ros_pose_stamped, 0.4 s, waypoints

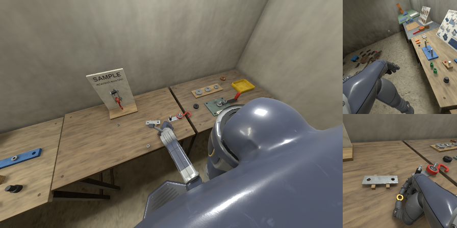R 447 -212 817, 40 26 -88, 54 -84 0, 6, tips 17 31 107, 18 59 109, 6 43 75, -10 40 66, -21 39 59. L 341 480 1214, 25 8 -97, -3 -100 -9, 96, tips 15 12 123, 21 -106 124, 4 -106 125, -13 -107 122, -28 -104 102. Base. Head -36 53. Camera 92 -42 1507, 49 -36 -80, -59 -81 0
right_pose: {position: {x: 0.4474, y: -0.2121, z: 0.8173}, orientation: {x: -0.930, y: -0.273, z: -0.235, w: 0.070}}
right_gripper: {position: 0.0056}
right_thumb: {thumb_x: 0.0174, thumb_y: 0.0307, thumb_z: 0.1068}
right_index: {index_x: 0.0181, index_y: 0.0592, index_z: 0.1086}
right_middle: {middle_x: 0.0063, middle_y: 0.0434, middle_z: 0.0745}
right_ring: {ring_x: -0.0100, ring_y: 0.0402, ring_z: 0.0663}
right_little: {little_x: -0.0209, little_y: 0.0387, little_z: 0.0594}
left_pose: {position: {x: 0.3412, y: 0.4801, z: 1.2141}, orientation: {x: -0.991, y: 0.018, z: -0.125, w: 0.042}}
left_gripper: {position: 0.0960}
left_thumb: {thumb_x: 0.0150, thumb_y: 0.0120, thumb_z: 0.1231}
left_index: {index_x: 0.0211, index_y: -0.1057, index_z: 0.1242}
left_middle: {middle_x: 0.0040, middle_y: -0.1062, middle_z: 0.1253}
left_ring: {ring_x: -0.0125, ring_y: -0.1069, ring_z: 0.1215}
left_little: {little_x: -0.0281, little_y: -0.1044, little_z: 0.1022}
base: {forward: 0.0000, left: 0.0000, turn_left: 0.000}
head: {pan: -0.635, tilt: 0.920}

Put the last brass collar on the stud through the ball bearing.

right_pose: {position: {x: 0.4491, y: -0.2133, z: 0.8233}, orientation: {x: -0.931, y: -0.273, z: -0.231, w: 0.066}}
right_gripper: {position: 0.0000}
right_thumb: {thumb_x: 0.0176, thumb_y: 0.0346, thumb_z: 0.1050}
right_index: {index_x: 0.0183, index_y: 0.0550, index_z: 0.1067}
right_middle: {middle_x: 0.0063, middle_y: 0.0434, middle_z: 0.0715}
right_ring: {ring_x: -0.0100, ring_y: 0.0402, ring_z: 0.0633}
right_little: {little_x: -0.0209, little_y: 0.0387, little_z: 0.0564}
left_pose: {position: {x: 0.3414, y: 0.4794, z: 1.2143}, orientation: {x: -0.991, y: 0.018, z: -0.125, w: 0.042}}
base: {forward: -0.0003, left: 0.0000, turn_left: 0.000}
